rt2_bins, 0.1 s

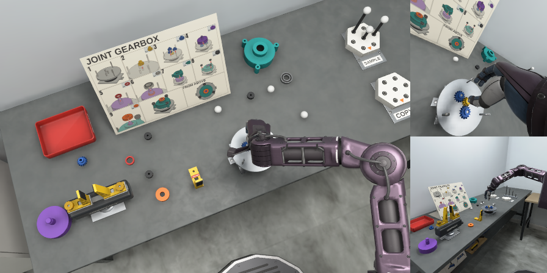R 582 -53 147, -1 3 -100, 94 -34 -2, 30, tips 12 18 104, 20 60 105, 6 61 105, -8 34 55, -18 33 49. Base. Camera 281 173 1207, 31 -9 -95, -29 -96 0

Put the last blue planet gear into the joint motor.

0 128 128 128 128 128 128 161 128 128 128 128 128 128 128 128 128 128 128 128 128 128 128 129 129 128
